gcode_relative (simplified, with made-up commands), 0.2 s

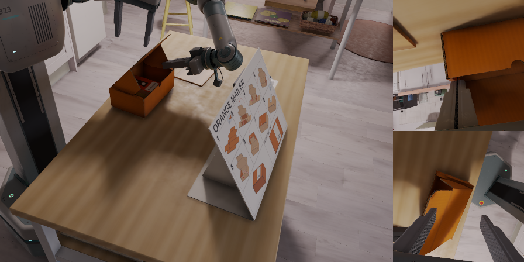R 429 166 269, -21 0 -98, -88 -44 19, 80. L 421 329 98, -90 -21 -39, 22 -97 2, 2. Base. Camera 1172 -490 768, -44 60 -67, 78 63 6

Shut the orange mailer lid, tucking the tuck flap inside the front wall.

T1 G91 G1 X-6.5 Y17.9 Z-13.0 A-2.1 B-3.3 C-6.4 S80.1
T2 G91 G1 X0.0 Y0.0 Z0.0 A0.0 B0.0 C0.0 S0.0
